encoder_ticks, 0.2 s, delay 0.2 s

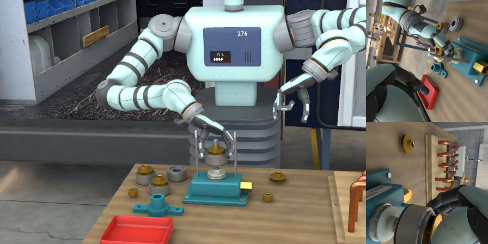R joints 51 37 -50 104 73 -57 -35, 502 -2 119, 63 14 -77, -21 98 0, 53, tips 13 7 105, 18 73 105, 3 72 105. L joints 88 74 -82 98 137 -51 -59, 532 191 238, 42 -4 -91, 9 100 0, 36, tips 12 -6 104, 13 -73 105, 5 -36 62. Torso joints 300. Base. Camera 1831 192 673, -93 -20 -32, -19 98 -4
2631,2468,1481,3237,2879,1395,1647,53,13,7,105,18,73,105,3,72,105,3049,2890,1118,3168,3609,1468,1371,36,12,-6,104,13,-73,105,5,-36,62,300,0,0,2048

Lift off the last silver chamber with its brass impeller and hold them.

2707,2501,1501,3278,2950,1332,1720,38,14,26,103,17,60,105,3,66,104,3050,2891,1118,3168,3609,1468,1372,36,12,-6,104,13,-72,105,5,-37,62,300,0,0,2048
